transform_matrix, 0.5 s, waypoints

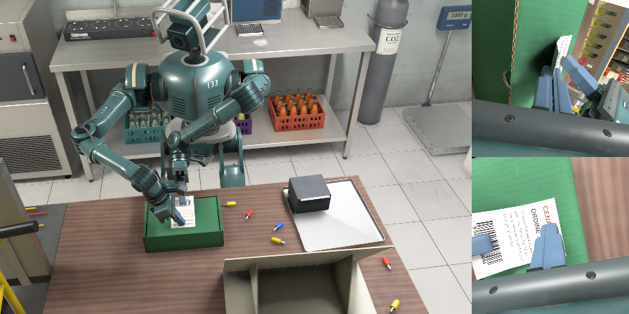R 549 -55 90, -1 43 -90, 100 5 1, 0. L 467 -53 100, 85 4 -53, 53 2 85, 0. Base. Camera 1486 67 1132, -77 4 -64, 6 100 0
right matrix: -0.047 0.999 -0.014 0.549 0.902 0.048 0.428 -0.055 0.428 0.008 -0.904 0.090; gripper: 0.000
left matrix: -0.050 0.532 0.846 0.467 0.999 0.022 0.045 -0.053 0.005 0.847 -0.532 0.100; gripper: 0.000
base: 0.000 0.000 0.000

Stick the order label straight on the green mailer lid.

right matrix: -0.046 0.999 -0.017 0.549 0.904 0.049 0.426 -0.056 0.426 0.004 -0.905 0.087
left matrix: -0.047 0.532 0.845 0.466 0.999 0.021 0.043 -0.053 0.005 0.846 -0.533 0.100; gripper: 0.014
